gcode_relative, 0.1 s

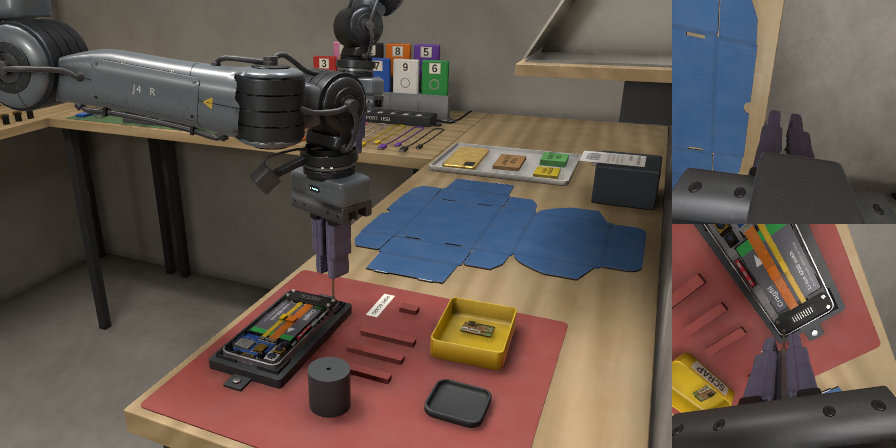R 412 -111 76, 0 0 -100, -93 36 0, 12. L 269 249 126, 0 -17 -99, -100 -1 0, 10. Base. Camera 754 -761 426, -42 83 -37, 89 45 -2

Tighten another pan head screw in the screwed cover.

T1 G91 G1 X0.1 Y0.5 Z0.0 A-0.1 B0.0 C12.1 S0.0
T2 G91 G1 X0.0 Y0.0 Z0.0 A0.0 B0.0 C0.0 S9.9
